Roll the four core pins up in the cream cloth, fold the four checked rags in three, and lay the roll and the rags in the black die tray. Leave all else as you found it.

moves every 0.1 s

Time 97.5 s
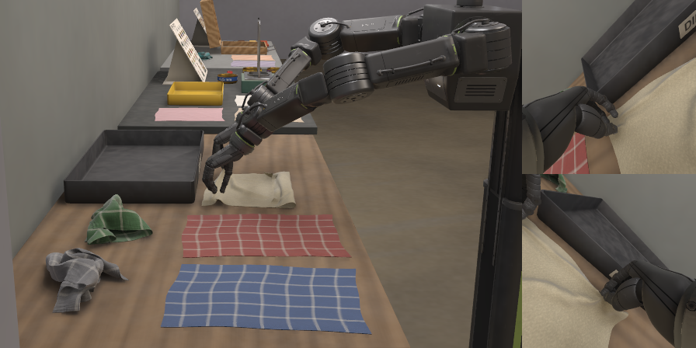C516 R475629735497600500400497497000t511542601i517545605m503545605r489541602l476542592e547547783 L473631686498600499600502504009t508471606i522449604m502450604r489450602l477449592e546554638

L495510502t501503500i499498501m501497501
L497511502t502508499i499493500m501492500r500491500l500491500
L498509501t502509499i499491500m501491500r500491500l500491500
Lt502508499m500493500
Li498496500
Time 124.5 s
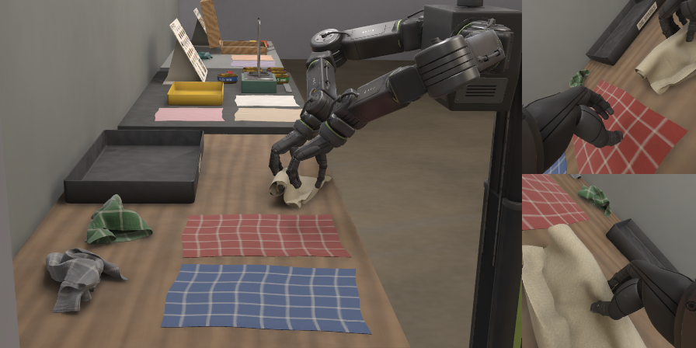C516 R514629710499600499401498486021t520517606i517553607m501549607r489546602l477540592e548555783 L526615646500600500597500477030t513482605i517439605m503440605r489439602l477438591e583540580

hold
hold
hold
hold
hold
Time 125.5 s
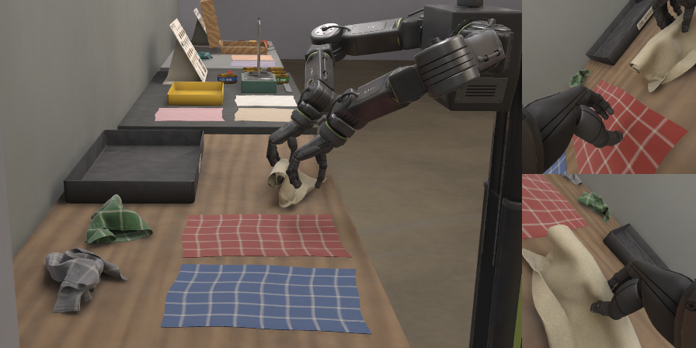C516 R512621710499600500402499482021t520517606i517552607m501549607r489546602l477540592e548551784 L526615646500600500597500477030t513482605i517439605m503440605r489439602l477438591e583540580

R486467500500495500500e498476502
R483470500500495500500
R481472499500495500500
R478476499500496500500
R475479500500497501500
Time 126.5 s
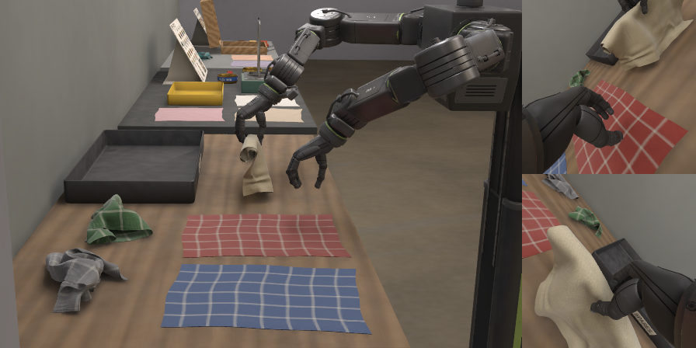C516 R491606709499600500404499473021t520517606i517552607m501549607r489546602l477540592e546539782 L526615646500600500597500477030t513482605i517439605m503440605r489439602l477438591e583540580

R476494500
R485495500
hold
R499497501
R501497501
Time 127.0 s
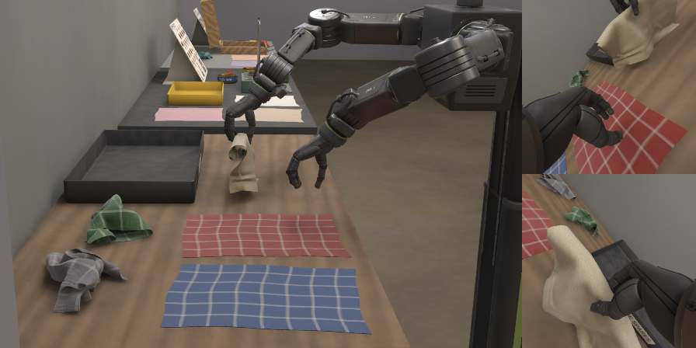C516 R485605709499600500404499472021t520517606i517552607m501549607r489546602l477540592e545539779 L526615646500600500597500477030t513482605i517439605m503440605r489439602l477438591e583540580

hold
hold
hold
hold
hold
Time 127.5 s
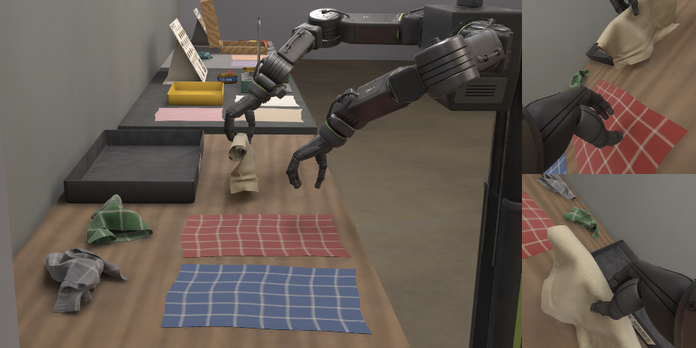C516 R485605709498600500404499473021t520517606i517552607m501549607r489546602l477540592e545539779 L526615646500600500597500477030t513482605i517439605m503440605r489439602l477438591e583540580

hold
hold
hold
hold
R506501501
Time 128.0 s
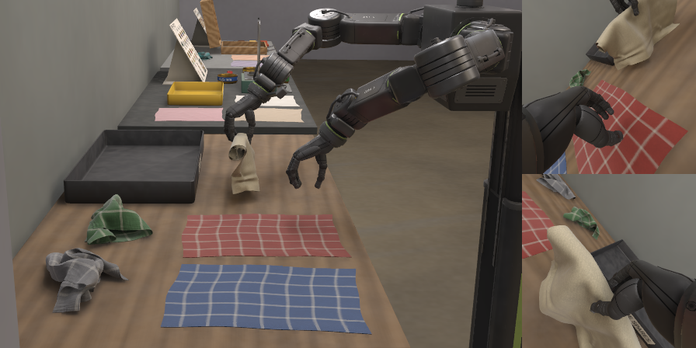C516 R485605709498600500404498473021t520517606i517552607m501549607r489546602l477540592e545539779 L526615646500600500597500477030t513482605i517439605m503440605r489439602l477438591e583540580

R510505501
R515509501
R517511501
R520513502
R522515502
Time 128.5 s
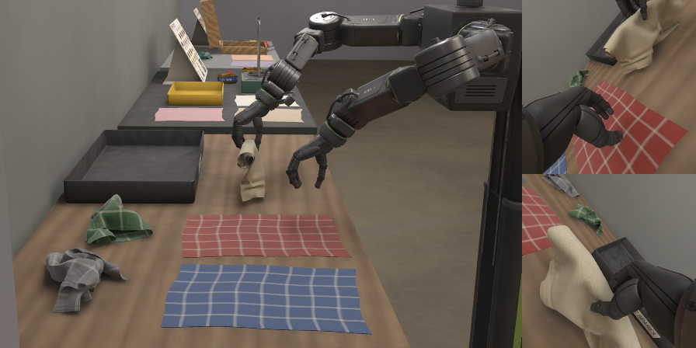C516 R491610709498600500404498473021t520517606i517552607m501549607r489546602l477540592e546542781 L526615646500600500597500477030t513482605i517439605m503440605r489439602l477438591e583540580

R523516502e503509506
R523517502e502509503
R524518502e503510505
R525519501499499500500e503512504
R525520501e503514503
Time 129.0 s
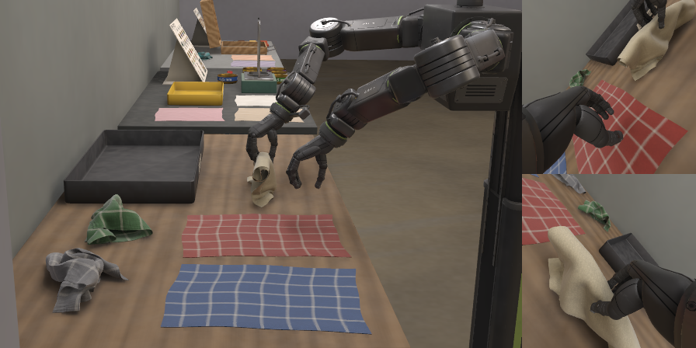C516 R500618710498600500404498472021t520517606i517552607m501549607r489546602l477540592e547546783 L526615646500600500597500477030t513482605i517439605m503440605r489439602l477438591e583540580

R525519502e503514502
R525519502e503513502
R525518502
R524517502
R524515501
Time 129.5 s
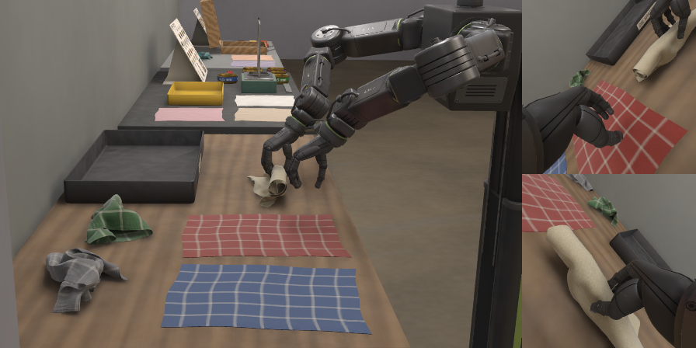C516 R510628710498600499404498472021t520517606i517552607m501549607r489546602l477540592e549552785 L526615646500600500597500477030t513482605i517439605m503440605r489439602l477438591e583540580

R523513501
R522512501
R519510502
R516508501
R511504501
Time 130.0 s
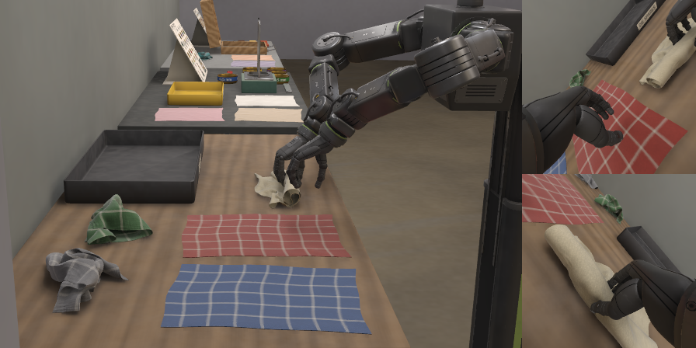C516 R518633710498600499404498472021t520517606i517552607m501549607r489546602l476541592e550557786 L526615646500600500597500477030t513482605i517439605m503440605r489439602l477438591e583540580

hold
hold
hold
hold
hold
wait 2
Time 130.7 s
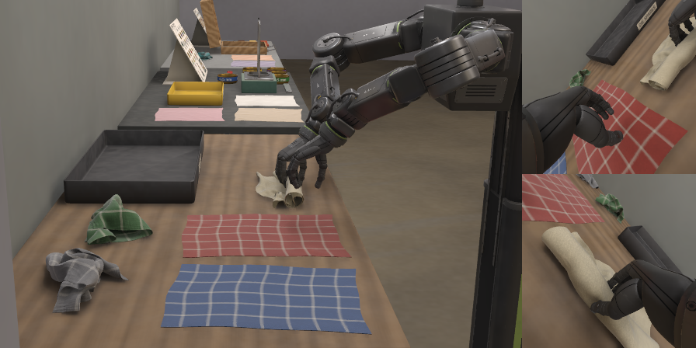C516 R519634710498600499404498472021t520517606i517552607m501549607r489546602l476541592e551558786 L526615646500600500597500477030t513482605i517439605m503440605r489439602l477438591e583540580

hold
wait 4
R502499501500501500500
R502500501
R502501500
R502501500
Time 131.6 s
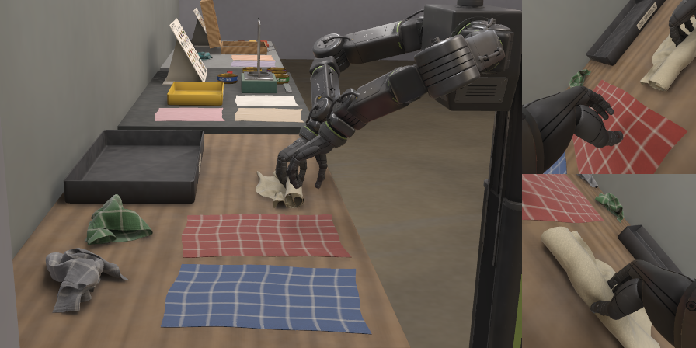C516 R519634710498600499404498473021t520517606i517552607m501549607r489546602l476541592e551559786 L526615646500600500597500477030t513482605i517439605m503440605r489439602l477438591e583540580

R502501500500501500500
R502501501
R501497501500500500500
hold
hold
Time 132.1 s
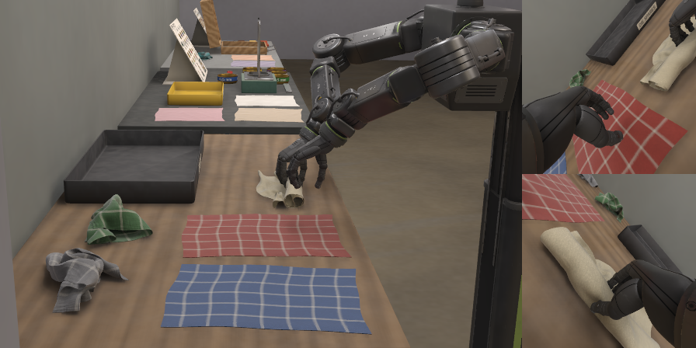C516 R519634710498600500404498473021t520517606i517552607m501549607r489546602l476541592e551559786 L526615646500600500597500477030t513482605i517439605m503440605r489439602l477438591e583540580

hold
hold
R501498500
R500498500500500498500
R498498500500501492500
R496498501501500486500
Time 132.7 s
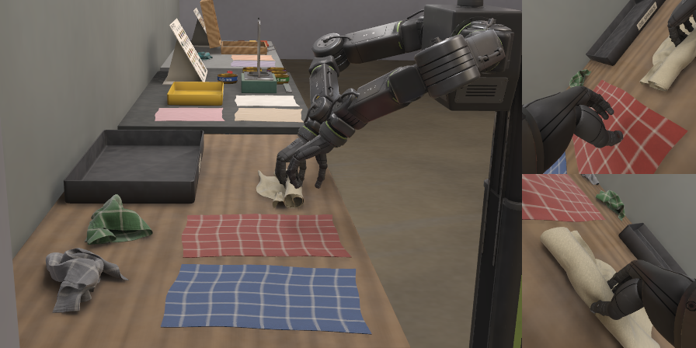C516 R519634710503600500404503473021t520517606i517552607m501549607r489546602l476541592e550558786 L526615646500600500597500477030t513482605i517439605m503440605r489439602l477438591e583540580

R495498500501500482500
R495498500501500480500
R495498500500500480500
R495498501500500480500
R495498500500500480500e493492487
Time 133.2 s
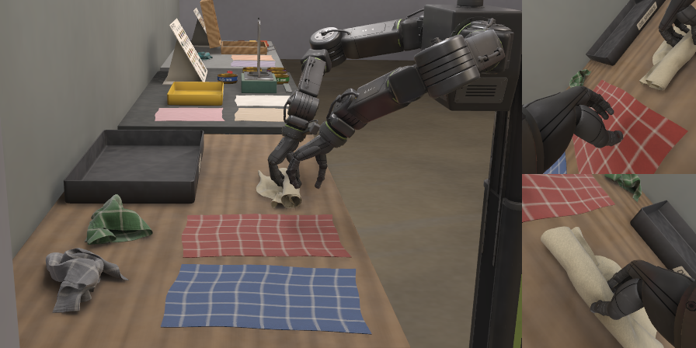C516 R517634710528596501408527473021t520517606i517552607m501549607r489546602l476541592e548553782 L526615646500600500597500477030t513482605i517439605m503440605r489439602l477438591e583540580

R495498500500501480500e493495485
R495498500501501481500e494497485
R495498500501500481500e495502484
R495498500501500480500e495507481
R496499500500500480500e496510480
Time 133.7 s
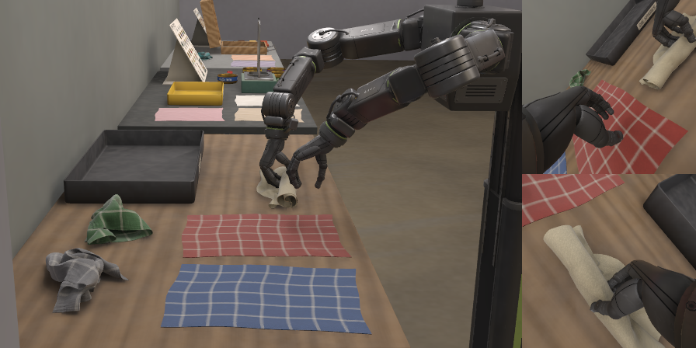C516 R515634710557582502421555474020t521518606i517552607m501549607r489546602l476541592e545553776 L526615646500600500597500477030t513482605i517439605m503440605r489439602l477438591e583540580

R496499500500500480500
R496499500500500481500
R496499500500500481500
R496499500501500480500
R496500500501500480500e497513458
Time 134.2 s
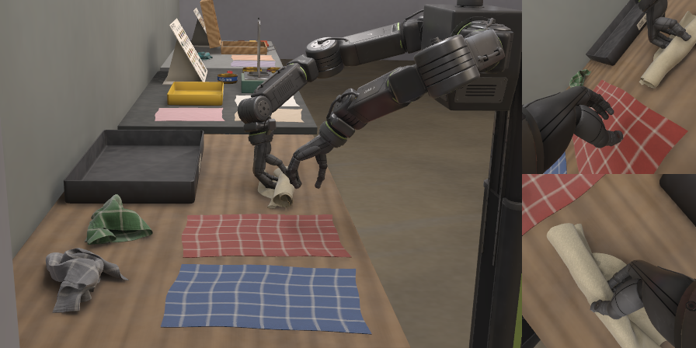C516 R514634710578563502440576474020t521518606i517553607m501549607r489547602l476541592e544559766 L526615646500600500597500477030t513482605i517439605m503440605r489439602l477438591e583540580

R497500500501500482500r501496498e498510457
R498498500500500489500
R500497500500500495500
hold
R502498502
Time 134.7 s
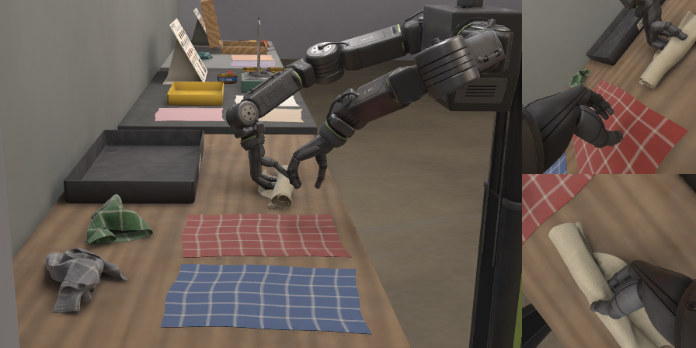C516 R513633710585552502450583474020t521518606i517553607m501549607r490547602l476541592e543561756 L526615646500600500597500477030t513482605i517439605m503440605r489439602l477438591e583540580

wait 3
R501498501
hold
R501499501500500499500
R501500501
R501501501500499499500
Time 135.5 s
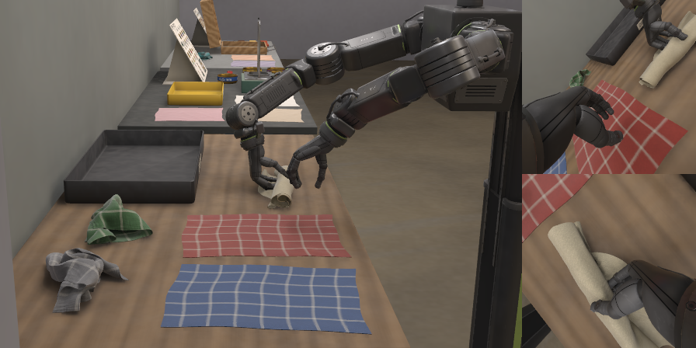C516 R513634710586552502451583475020t521518606i517553607m501549607r490547602l476541592e544561755 L526615646500600500597500477030t513482605i517439605m503440605r489439602l477438591e583540580

hold
hold
hold
R501498501
Rr500497499
hold
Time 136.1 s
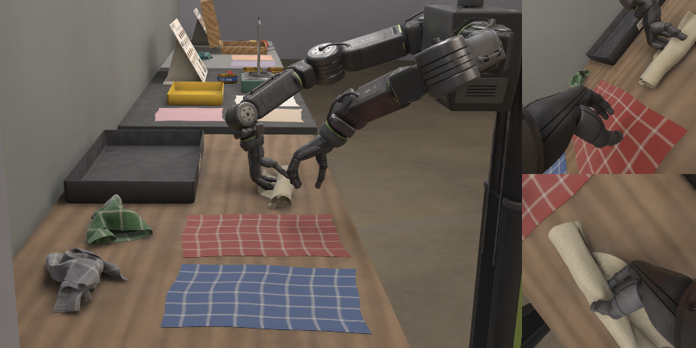C516 R513634710586551503451583474020t521518606i517553607m501549607r490546602l476540592e544562754 L526615646500600500597500477030t513482605i517439605m503440605r489439602l477438591e583540580

hold
Rr501496498
hold
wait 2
Rr500497499
R502499501500500502500t497538486i499477491m503487494
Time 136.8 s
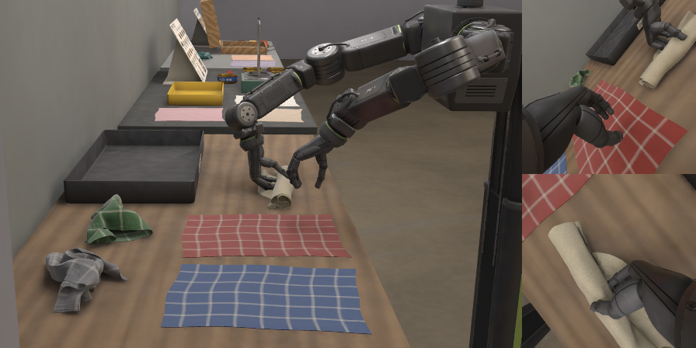C516 R513634710586551503451583474020t521518606i517553607m501549607r490546602l476540592e544562754 L526615646500600500597500477030t513482605i517439605m503440605r489439602l477438591e583540580

R502500501500501505500t495528492i500485495m503492496r500501499l499505500e498492508
R502499501501501509500t495516497i499494497m502498497r500504500l500509500
R502498501501502511500t493504499i498505498m501509499r500511500l500519500
R502497501501502511500t492510499i498498498m501502498r500505500l501510500
R500497501502502511500t491505498i499503498m501507498r500507500l501509499
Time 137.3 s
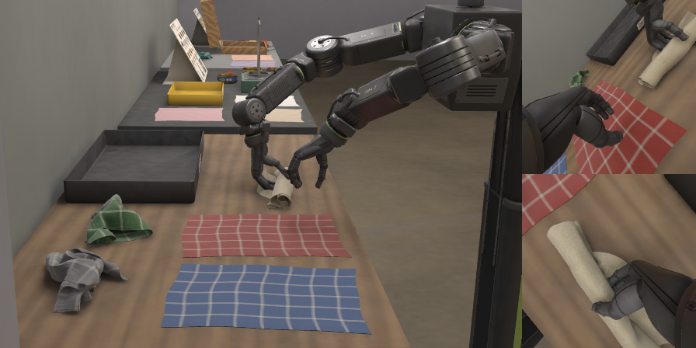C516 R513634710579561503441577477024t517519606i518557606m503553606r489554602l476556592e543557761 L526615646500600500597500477030t513482605i517439605m503440605r489439602l477438591e583540580

R498497501502502510500t492507498i499499498m501505498r500504500
R497497501501502510500t493503497i499503498m501509498r500507500l500507500
R496498501501502509500t496504498i500500499m501506499r500503500l500503500e498489504
R495498501501502509500t498501498i500502499m501508499r500504500l500504500
R495499500501502509500t500499499i500502500m501507500l500503500
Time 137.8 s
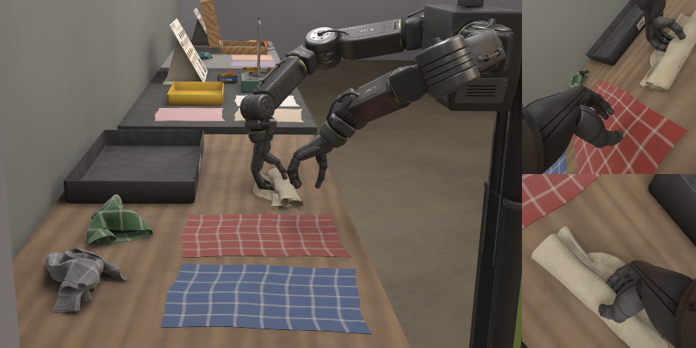C516 R511633710570572502430569480025t509522603i517560604m504560603r489560602l477561592e542552765 L526615646500600500597500477030t513482605i517439605m503440605r489439602l477438591e583540580

R495498500501502509500t502496501i500502501m500507501r500502500
R495499500502502509500t503495501i500502501m500505501r500502500l500502500
R494499501502503509500m499504502
R493499501502503510500t502497501m499503502l500501500
R492498501501503510500r500501500
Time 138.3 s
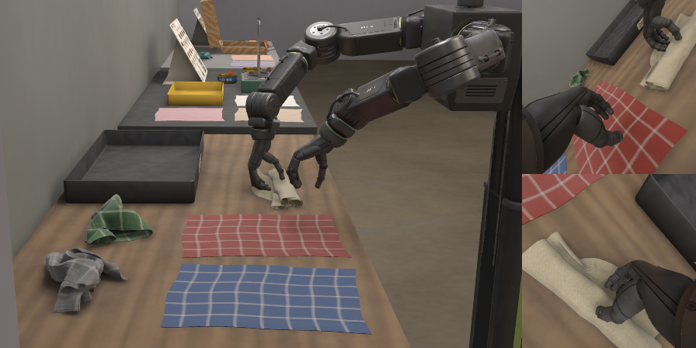C516 R508633710560580502421559485035t512517604i517563605m504566605r489563602l477565592e542548766 L526615646500600500597500477030t513482605i517439605m503440605r489439602l477438591e583540580

R493498501501502509500m499501501
R495498501m499500500
Rm500497500
Rm500496499
hold
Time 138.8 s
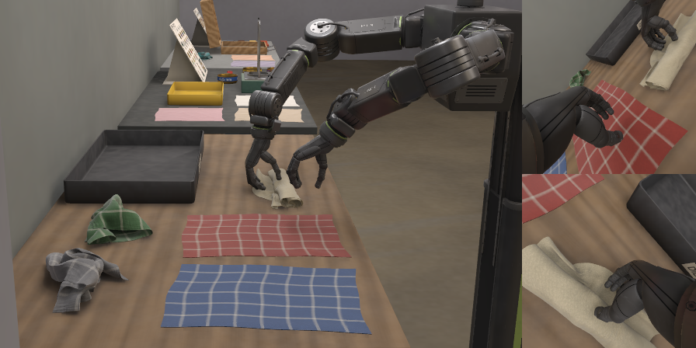C516 R506633710553585502416553487036t512515605i517563605m503566606r489564602l477565592e542547766 L526615646500600500597500477030t513482605i517439605m503440605r489439602l477438591e583540580

hold
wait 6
R502495500500500502500
R502491500501501503500
R503486500501502505500
R504484500502502506500
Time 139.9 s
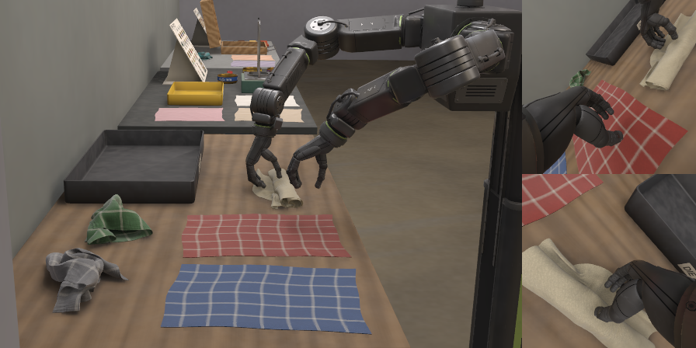C516 R506631710551586502415551488035t512515605i517563605m503563605r489564602l477565592e542544767 L526615646500600500597500477030t513482605i517439605m503440605r489439602l477438591e583540580

R505484500502502507500
R506486500502502507500
R509489500502502507500e500485501
R512492499501502508500e500484500
R519495499500502509500
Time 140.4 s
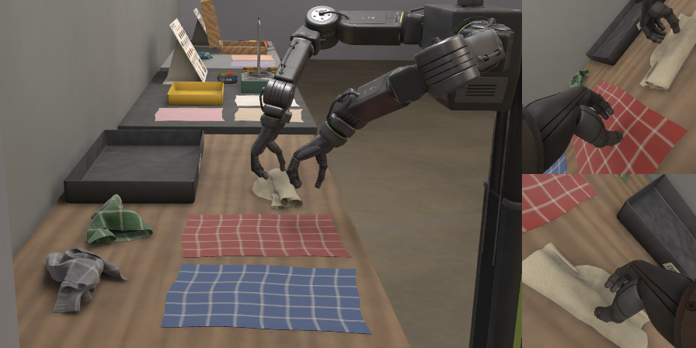C516 R508626709542591503409542492035t512515605i517563605m503563605r489564602l477565592e542537768 L526615646500600500597500477030t513482605i517439605m503440605r489439602l477438591e583540580

R525496499500501509500
R529497500499501508500
R530498500499501508500e502501509
R527501500499501507500e502508510
R523503500500500505500e502511509
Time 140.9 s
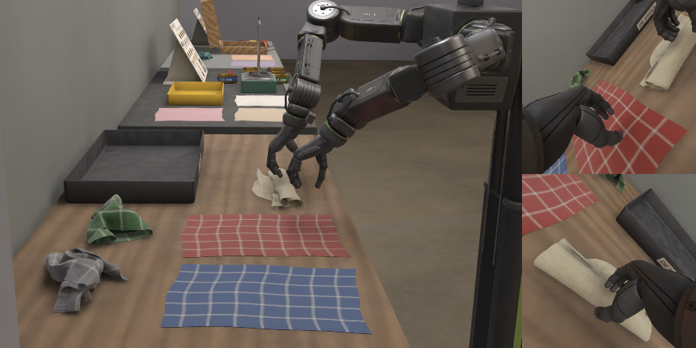C516 R518625709530595502405530493035t512515605i517563605m503563605r489564602l477565592e543535772 L526615646500600500597500477030t513482605i517439605m503440605r489439602l477438591e583539580

R519506500500500504500e501511505
R515507500e500510501
R510505501500500502500e500504500
R506503501
hold
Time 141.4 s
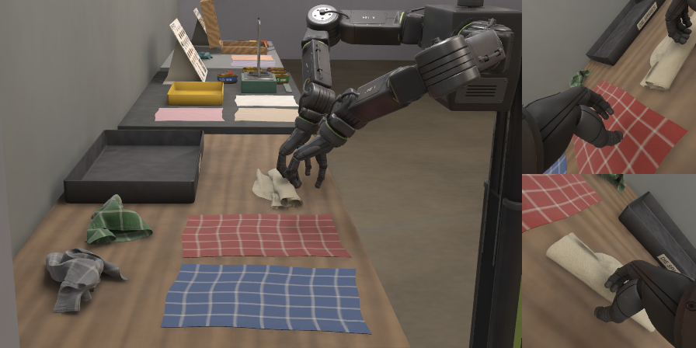C516 R524628709526597502404526493035t512515605i517563605m503563605r489564602l477565592e543538773 L526615646500600500597500477030t513482605i517439605m503440605r489439602l477438591e583540580

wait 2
R501500501
R501502501
R501503501
R500504501
R500503501
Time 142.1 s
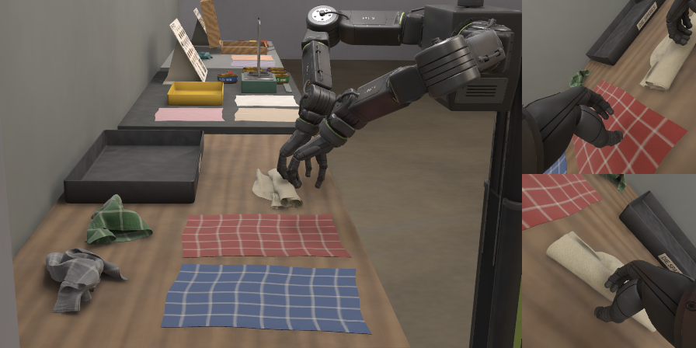C516 R524629709526597502404526493035t512515605i517563605m503563605r489564602l477565592e543538773 L526615646500600500597500477030t513482605i517439605m503440605r489439602l477438591e583540580

R501503501
R501503501
R501504501
R501504501
R501499501m501502501
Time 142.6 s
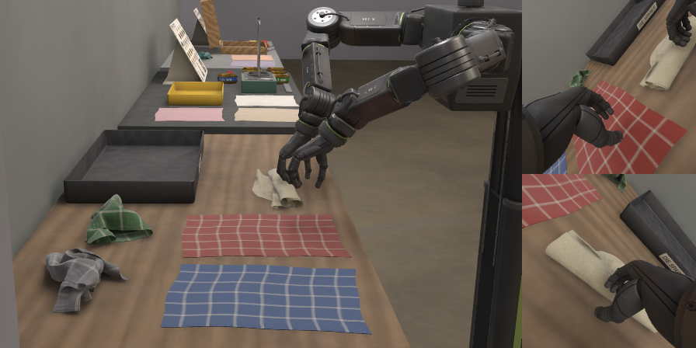C516 R524630709525597502404525493034t512515605i517562605m503562604r489564602l477565592e543539773 L526615646500600500597500477030t513482605i517439605m503440605r489439602l477438591e583540580

Ri501501501
hold
Rm500502501
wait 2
Rm500502501
R501500500
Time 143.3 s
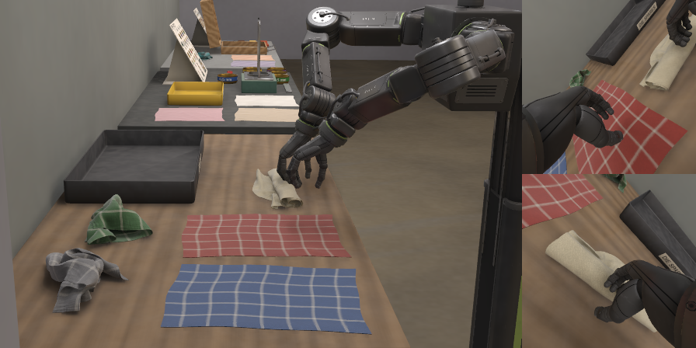C516 R524629709526597502404526493035t512515605i518563606m504563606r489564602l477565592e543539773 L526615646500600500597500477030t513482605i517439605m503440605r489439602l477438591e583540580

R500501500
R499501500
R497501500
R495500500i499500499m499502500
R494501500
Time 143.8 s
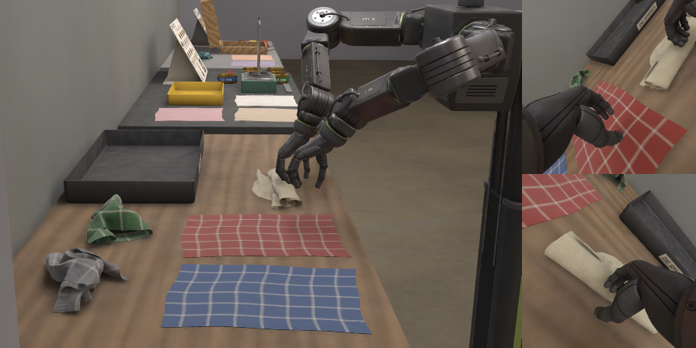C516 R522629708526597502404526493034t512515605i518562605m503562605r489564602l477565592e543539773 L526615646500600500597500477030t513482605i517439605m503440605r489439602l477438591e583540580

R494501501m499503500
R494501501i500501500m500504500
R495500501
R494501501
R494501501
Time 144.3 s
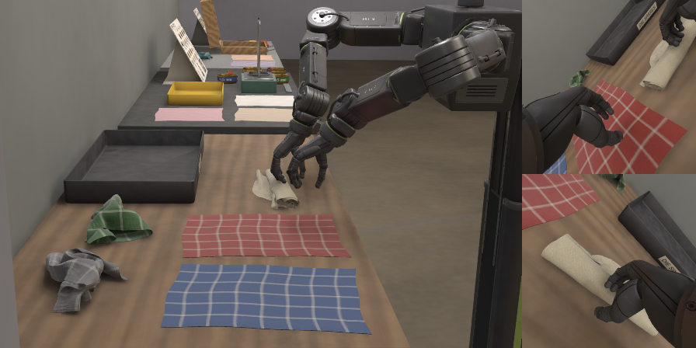C516 R520629708525597502404526493035t512515605i517562605m503564605r489564602l477565592e543539772 L526615646500600500597500477030t513482605i517439605m503440605r489439602l477438591e583540580

R494501501i501502501m500502501
R495501501
R495501501
R494501501i500504501
R494501501
